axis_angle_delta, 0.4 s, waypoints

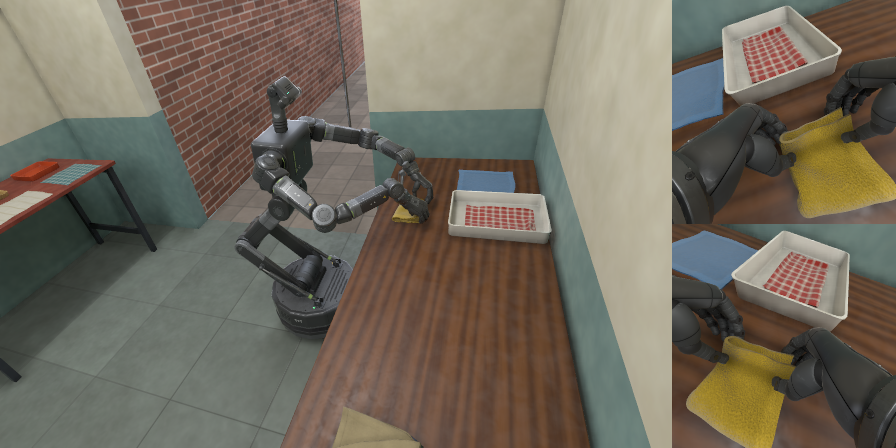R 629 -49 36, -12 39 -91, 99 1 -13, 24, tips 15 28 124, 21 67 125, 4 66 125, -13 66 121, -28 69 109. L 631 49 37, -12 -39 -91, -99 -1 13, 23, tips 15 -28 124, 21 -66 125, 4 -66 126, -12 -66 122, -27 -68 110. Base. Camera 829 -1388 986, -33 74 -58, 94 31 -13

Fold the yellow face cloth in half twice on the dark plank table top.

right position: 0.9 0.0 0.0; rotation: 0.01 -0.21 -0.98 0.1; gripper: 3.3; thumb: 0.0 -0.5 0.0; index: 0.0 0.4 0.0; middle: 0.0 0.5 0.0; ring: 0.0 0.5 0.0; little: 0.0 0.4 0.0
left position: 0.9 0.0 0.1; rotation: -0.49 -0.66 0.57 0.1; gripper: 3.3; thumb: 0.0 0.5 0.0; index: 0.0 -0.5 0.0; middle: 0.0 -0.4 0.0; ring: 0.0 -0.5 0.0; little: 0.0 -0.5 0.0
base: 0.0 0.0 0.0
